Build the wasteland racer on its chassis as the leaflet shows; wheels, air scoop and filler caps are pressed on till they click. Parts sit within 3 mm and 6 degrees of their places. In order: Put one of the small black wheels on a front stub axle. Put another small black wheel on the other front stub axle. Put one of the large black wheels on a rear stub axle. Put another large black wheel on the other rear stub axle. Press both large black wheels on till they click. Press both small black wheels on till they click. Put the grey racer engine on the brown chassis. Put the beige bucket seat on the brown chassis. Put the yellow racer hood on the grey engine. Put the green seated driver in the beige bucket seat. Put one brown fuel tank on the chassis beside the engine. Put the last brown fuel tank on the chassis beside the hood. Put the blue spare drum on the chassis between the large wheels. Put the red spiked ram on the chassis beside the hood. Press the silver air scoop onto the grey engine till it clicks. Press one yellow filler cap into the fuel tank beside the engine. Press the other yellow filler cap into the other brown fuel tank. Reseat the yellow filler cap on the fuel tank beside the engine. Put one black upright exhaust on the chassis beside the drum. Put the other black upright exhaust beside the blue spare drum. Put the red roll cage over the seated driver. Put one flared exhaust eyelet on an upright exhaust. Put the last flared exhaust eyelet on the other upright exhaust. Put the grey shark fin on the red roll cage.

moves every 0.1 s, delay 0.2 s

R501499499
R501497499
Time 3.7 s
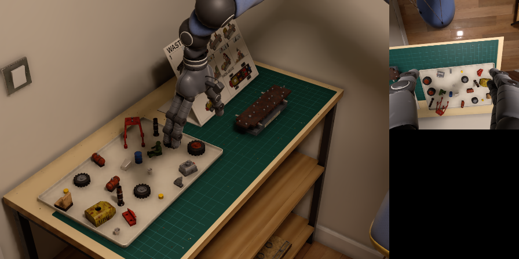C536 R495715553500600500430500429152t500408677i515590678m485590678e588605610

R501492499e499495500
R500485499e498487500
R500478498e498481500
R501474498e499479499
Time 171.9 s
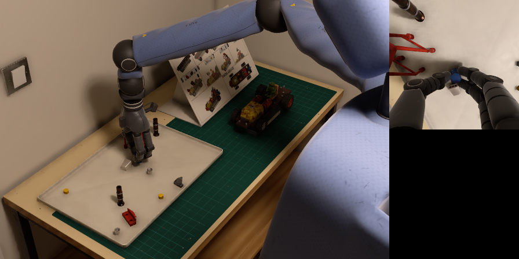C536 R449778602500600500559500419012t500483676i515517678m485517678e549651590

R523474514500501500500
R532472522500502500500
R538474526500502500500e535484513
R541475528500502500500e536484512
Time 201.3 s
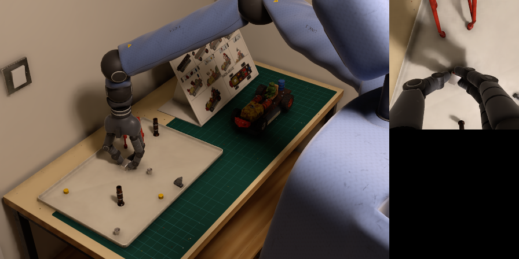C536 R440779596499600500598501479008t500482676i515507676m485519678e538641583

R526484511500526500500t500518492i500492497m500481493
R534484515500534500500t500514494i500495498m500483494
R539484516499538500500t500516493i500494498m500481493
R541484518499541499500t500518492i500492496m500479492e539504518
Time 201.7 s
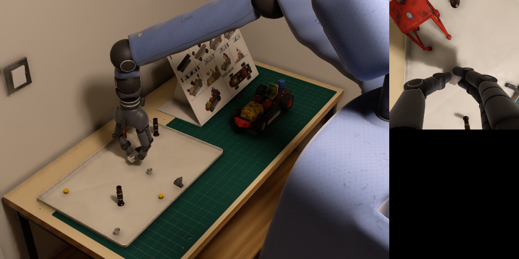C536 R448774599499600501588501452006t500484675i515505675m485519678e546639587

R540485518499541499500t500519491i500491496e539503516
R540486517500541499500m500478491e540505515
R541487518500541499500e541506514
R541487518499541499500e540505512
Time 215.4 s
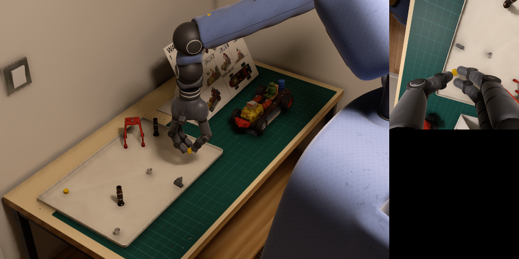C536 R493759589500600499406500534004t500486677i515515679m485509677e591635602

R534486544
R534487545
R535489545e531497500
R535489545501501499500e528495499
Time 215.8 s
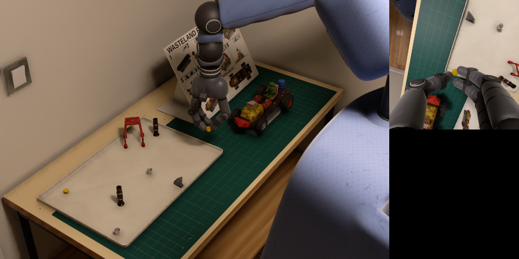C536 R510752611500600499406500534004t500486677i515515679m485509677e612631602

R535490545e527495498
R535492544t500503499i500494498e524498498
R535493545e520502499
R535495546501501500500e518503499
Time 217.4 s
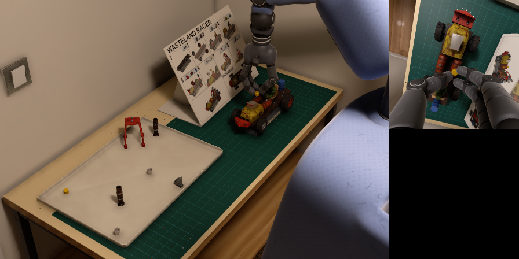C536 R549757661500600500407500536004t500486677i515515679m485509677e633634601

hold
hold
hold
R499498498
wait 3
R500499498498500502500
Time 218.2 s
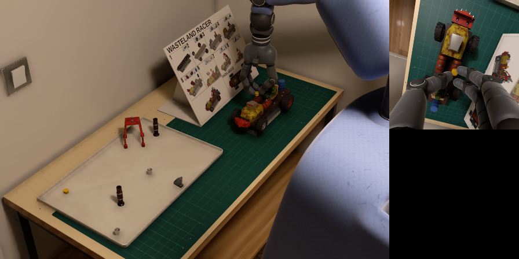C536 R549757661500600500407500536004t500486677i515515679m485509677e633634601

R500499498497500504500
R500501499
R500503499
R499504498
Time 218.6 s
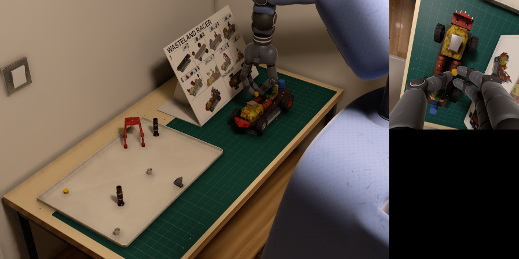C536 R549757661497600497407498536004t500486677i515515679m485509677e634635601

R500503498
R500501498
R500500498
hold
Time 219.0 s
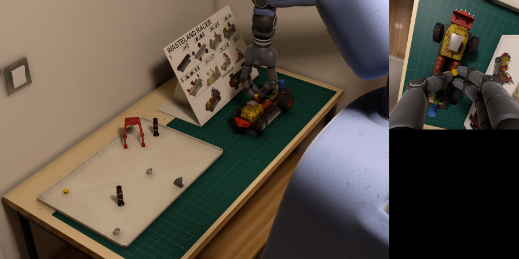C536 R549759661497600497407498536004t500486677i515515679m485509677e634636601

hold
hold
R500498499t500501500i500497499
Rt500501500i500499500
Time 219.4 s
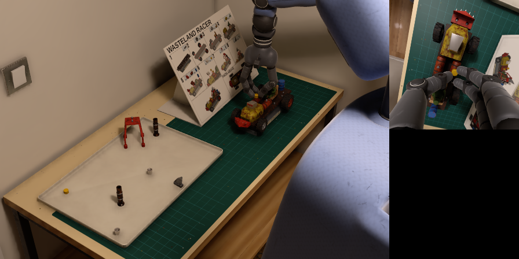C536 R549759661497600497407498536004t500486677i515515679m485509677e634637601

Rt500498500i500502500m500502500
R500498498t500497500i500503500m500503500
Rt500496500i500504500m500505500
Rt500492500i500508500m500510501
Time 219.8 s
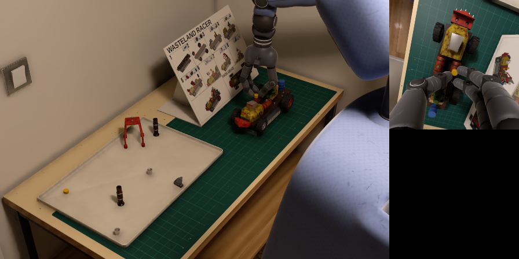C536 R549759661497600497407498536007t500484677i515517679m485510677e634637601

R500494498i500506500m500510501
R499491499i500503499m500508500
R497489499e492496501
R495489499m500502500
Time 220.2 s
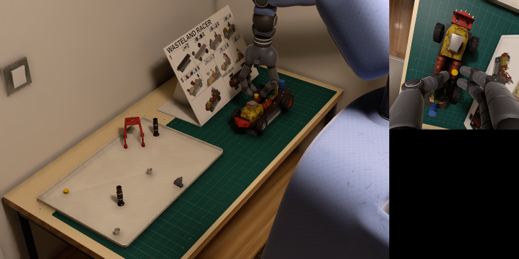C536 R549758661497600497407498536022t500477677i515523679m485519678e635636601

R489491499
R485495499
R485498500
R489500500
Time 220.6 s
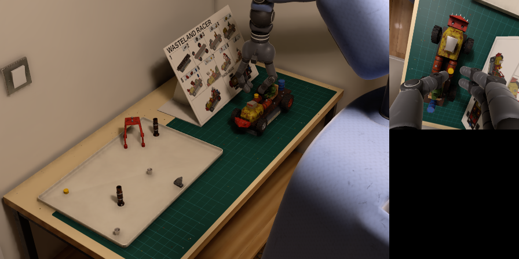C536 R544755662497600497407498536024t500476677i515522678m485522678e631634602

R494501498
R498501498
R500503498
R500504499
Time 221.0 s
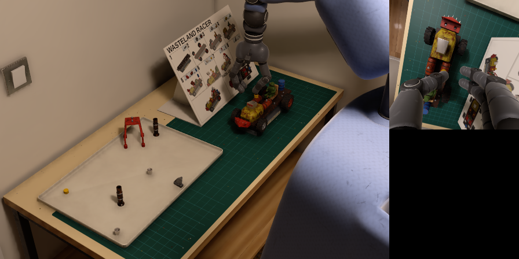C536 R541756662497600497407498536024t500476677i515522678m485522678e628634602

R500506498
R500509498
R500511499
R500513499
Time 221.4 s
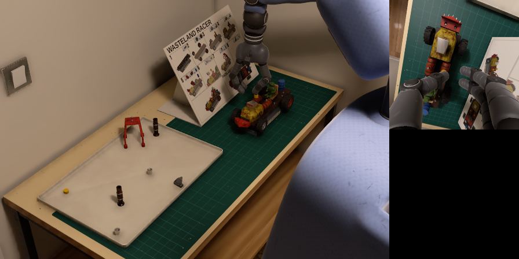C536 R542756662498600498407499536023t500477676i515522678m485522678e627635602

R500514498t500497502
R500514498
Rt500495503
hold
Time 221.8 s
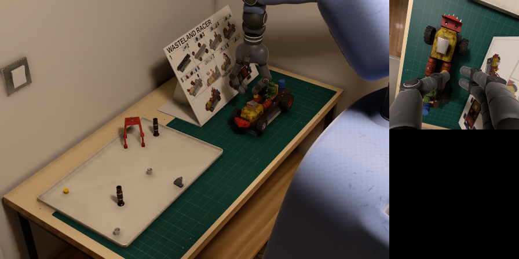C536 R542757662499600497407500536021t500479674i515522678m485522678e626636602

R499509498t500494504
R499505498t500493505
R500502498
R501499498t500494504e507499499
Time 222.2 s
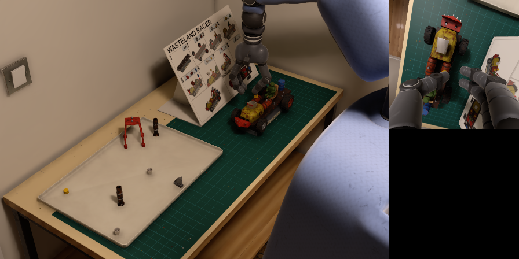C536 R542757662499600497407500536022t500478675i515522678m485522678e625636602

R501496498
R501494498
R501494498
Rt500502498
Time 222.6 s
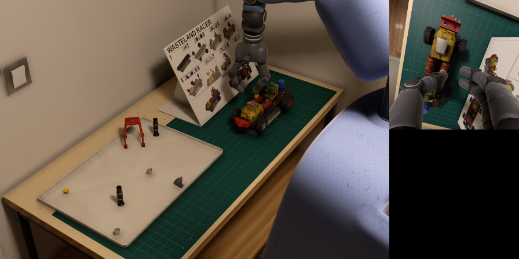C536 R541755662498600497407499536028t500472679i515522678m485522678e627634602

Rt500504497
hold
R499497497t500505499i500497500m500497500
R493494493500498500500t500507498i500497499m500496499
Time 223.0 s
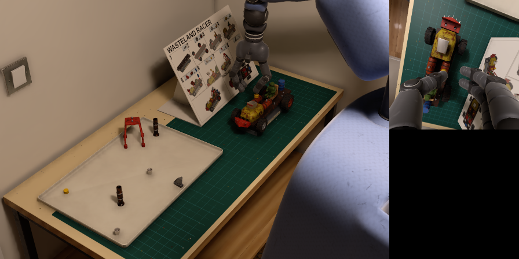C536 R542755662497600497407498536025t500475677i515522678m485522678e628634602

R484490488500496500500t500503500i500497500m500498500
R471492479500492500500t500506498i500495499m500495499
R461496472500489500500t500499501i500500501m500500501
R454500468501488500500e465498502
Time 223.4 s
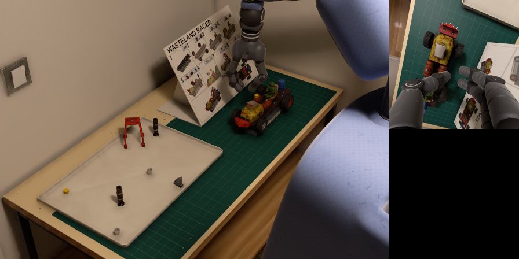C536 R537752659497600497405498532017t500480676i515520678m485519678e626633602

R453501467501487500500
R453501466500487500500m500501500
R453503466500487500500
R453504467500487500500e458501498
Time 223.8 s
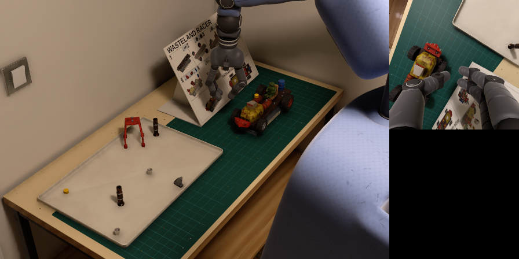C536 R518753647498600498401498514017t500480677i515519678m485519678e614631602

R453504467500487500500e457499496
R452503466501487500500
R453504466501487500500
R453505467500487500500
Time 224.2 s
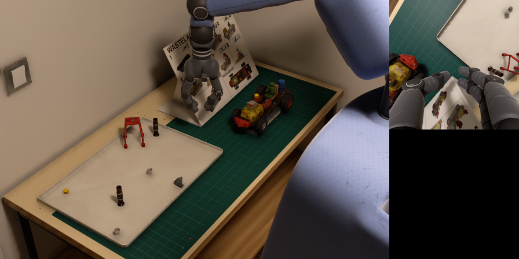C536 R495755631499600498400499492018t500479677i515519678m485519678e593631601

R453505467500488500500e455505491
R453505466501488501500e454503489
R453505466501487501500e453504487
R453506467500487500500e453507485
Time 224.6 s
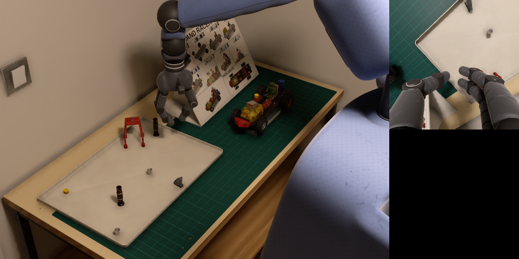C536 R474758618500600498403499474018t500479677i515519678m485519678e575631598

R453506467500488500500e452508483
R453506467501488500500
R453506467501488501500
R453506467501488501500
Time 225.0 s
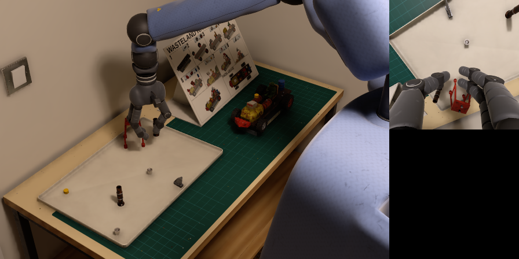C536 R454761605500600498410500457018t500479677i515519678m485519678e554633591

R453507467501488500500e453508474
R453507466501488500500e450509470
R453507467501489500500e453511469
R454508467501489501500e452514466
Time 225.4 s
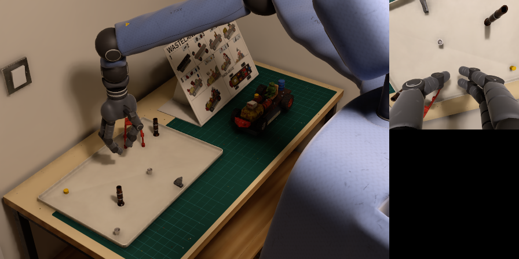C536 R436764593501600499418500443018t500479677i515519678m485519678e540635583

R453508467501489501500e453514463
R454510466501489500500e453518460
R455511467501490500500e454519457
R457511470501492501500e457520454
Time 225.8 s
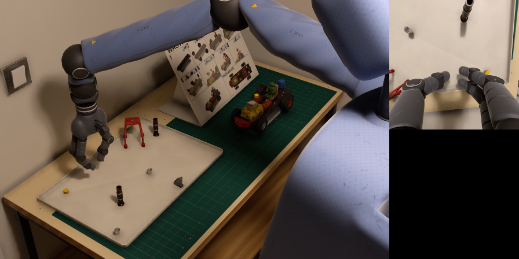C536 R414769578501600499430500429018t500479677i515519678m485519678e515641565

R461511473501494501500
R473511480
R485511488
R494507495
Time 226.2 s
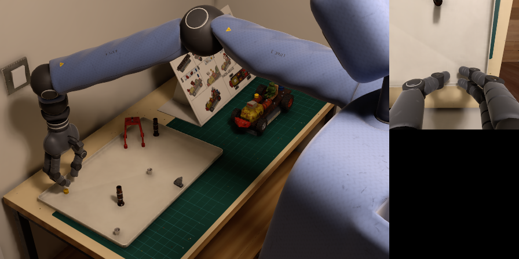C536 R397774568501600500437500423018t500479677i515520678m485519678e500648549

hold
R500499499
R501499499
hold
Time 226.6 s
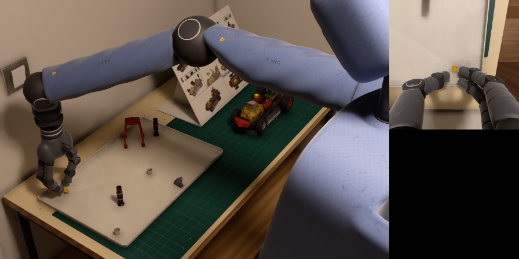C536 R396776567501600500436500423018t500479677i515520678m485519678e498651546

hold
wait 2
R502499500
hold
hold
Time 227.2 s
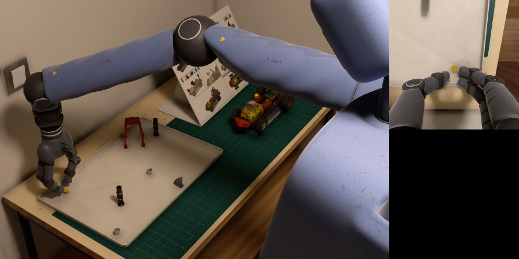C536 R396776567500600500436500423018t500479677i515520678m485519678e498650547

hold
R503500498500499500500
R504501498501499501500
R503505499
R502509500
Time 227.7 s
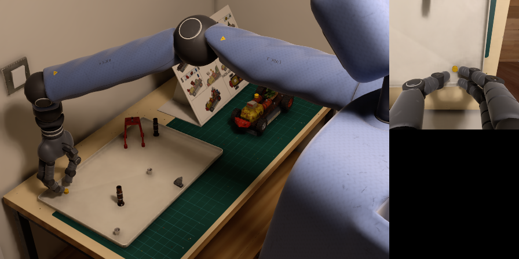C536 R396777567500600500437500422018t500479677i515520678m485519678e499650548

R501511498
R500508499
R501504499
hold
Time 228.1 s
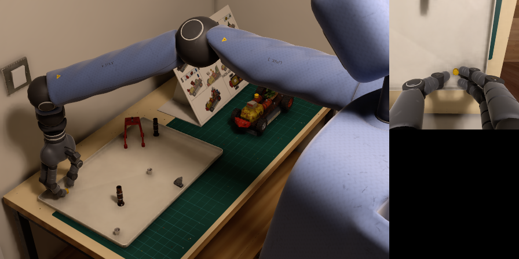C536 R397780567499600501437500422018t500479677i515520678m485519678e499652548

hold
Rt500504500i500496500m500495500
Rt500505500i500495500
Rt500505500m500495500
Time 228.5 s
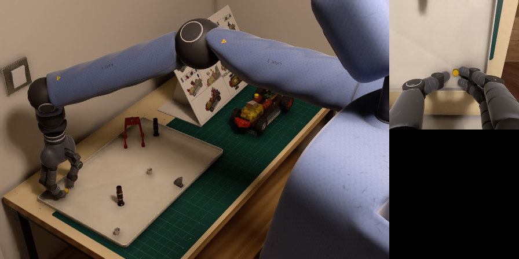C536 R397781567499600501437500422017t500480677i515519678m485519678e499653548

Rt500505500i500495500m500494500
Rt500505500i500495500m500495500
Rt500501500i500499500m500494500
Rt500501499i500499499m500499499
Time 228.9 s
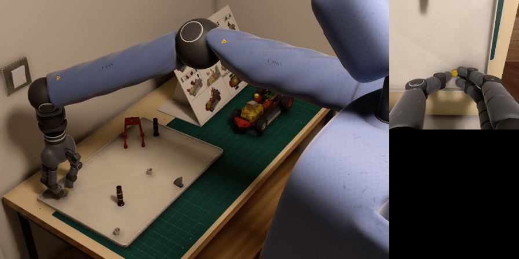C536 R397781567500600501437501422007t500484677i515515678m485513678e499653548

Rt500504498i500496499m500498499
hold
hold
Ri500497499
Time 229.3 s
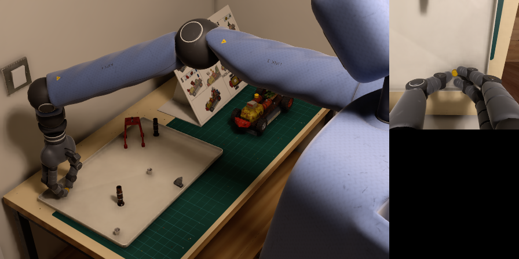C536 R397781567500600501437500422005t500485676i515515678m485509678e499653548

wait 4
R501499499
R503494500500499500500
R508487502500497500500t500503499
R519481509500493500500
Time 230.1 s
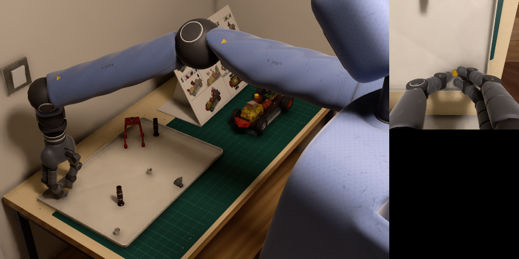C536 R397781567499600501437500422004t500486676i515515678m485509677e499653548

R531479516500488500500
R542479522500485500500
R547480525500483499500
R549482526499481499500
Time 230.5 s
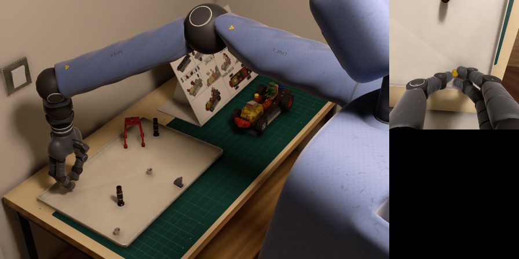C536 R404775571499600501445501416004t500486676i515515678m485509677e506645557

R550483526499481499500
R550484527499481499500
R550485527499481499500i500496498e537478524
R550486527500481499500e541484525
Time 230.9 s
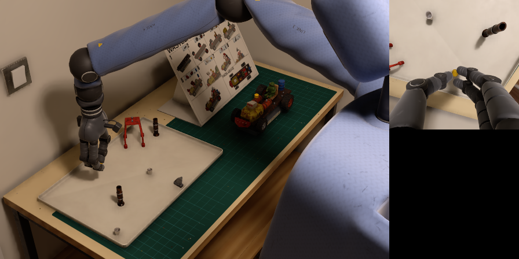C536 R424768582499600501469501405004t500486676i515515678m485509677e525633572

R549486526500482499500e543491525
R550488526500482499500i500496499e543494523
R549487527499481499500e546498523
R549487526499481499500e545497520
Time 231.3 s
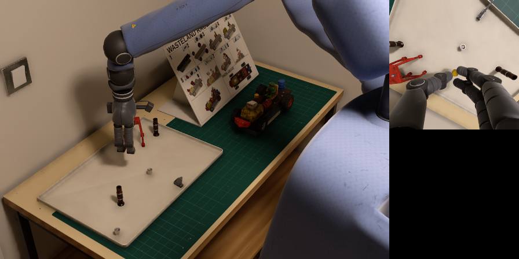C536 R448762595499600501500501400003t500486676i515515678m485509677e549623586

R550488527500482499500e542493516
R549488527500482499500e545498516
R549489526500482499500e546501515
R550491526500482499500e547505514
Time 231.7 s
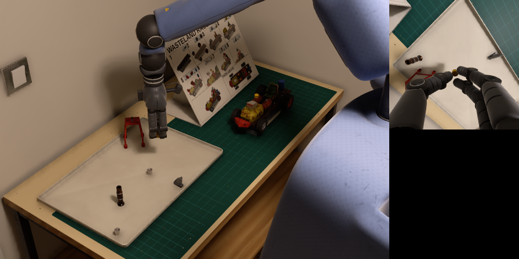C536 R467757605499600501524501403004t500486676i515515678m485509677e565620592

R550489527500482499500e547505512
R550490527500482499500e546501509
R550491527500483499500e544502507
R549492526500483499500e545506506
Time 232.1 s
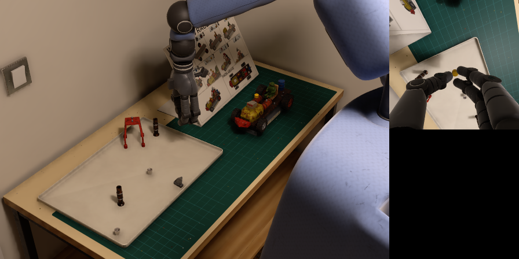C536 R489753617499600500549501413004t500486676i515515678m485509677e587620598

R550493526500483499500
R550493527500483499500
R549493527500483500500e542503501
R550495526500483500500e541512502
